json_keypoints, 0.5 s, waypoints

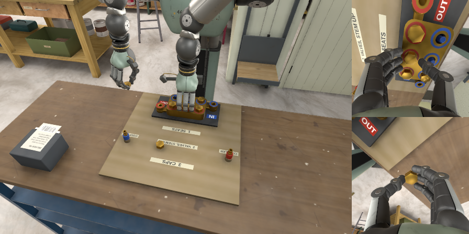R 389 -227 121, 3 -4 -100, 84 -55 5, 22, tips 0 -19 145, 23 12 145, 0 21 147, -23 14 145. L 419 27 80, 1 -1 -100, -99 -11 0, 34, tips 0 27 145, 23 -24 146, 0 -25 146, -23 -24 146. Base. Camera 1013 140 618, -68 -18 -71, -24 97 -2
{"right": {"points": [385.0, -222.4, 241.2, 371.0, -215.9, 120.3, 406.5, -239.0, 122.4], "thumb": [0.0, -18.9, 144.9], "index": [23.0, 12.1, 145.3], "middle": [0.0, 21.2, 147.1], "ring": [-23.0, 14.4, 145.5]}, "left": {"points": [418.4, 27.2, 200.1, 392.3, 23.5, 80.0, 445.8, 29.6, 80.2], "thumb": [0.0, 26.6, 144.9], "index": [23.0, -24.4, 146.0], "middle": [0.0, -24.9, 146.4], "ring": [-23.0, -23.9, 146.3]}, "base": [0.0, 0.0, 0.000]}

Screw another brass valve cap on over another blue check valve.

{"right": {"points": [385.0, -222.0, 241.5, 377.1, -219.5, 121.0, 400.4, -234.7, 122.4], "thumb": [0.0, -12.1, 142.8], "index": [23.0, 12.9, 145.4], "middle": [0.0, 11.0, 144.2], "ring": [-23.0, 14.3, 145.5]}, "left": {"points": [419.6, 26.0, 207.0, 405.7, 2.7, 87.1, 433.9, 48.0, 86.9], "thumb": [0.0, 27.0, 144.9], "index": [23.0, -24.6, 146.0], "middle": [0.0, -24.7, 146.3]}}
